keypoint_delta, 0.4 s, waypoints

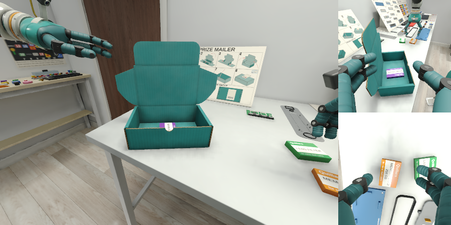R 324 158 174, -1 100 1, 26 -1 97, 75, tips 0 -47 146, 12 45 146, -12 45 147. L -171 4 333, 96 29 -2, -5 8 -100, 62, tips 0 40 146, 12 -39 146, -12 -39 146. Base. Head -3 27. Camera 251, 0 45 89, 100 0 0

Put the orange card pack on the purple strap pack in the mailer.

R525529476478499504523500495t500499500i500500500m500500500 L516496544512474511496489520i500500500m500500500 B500500500
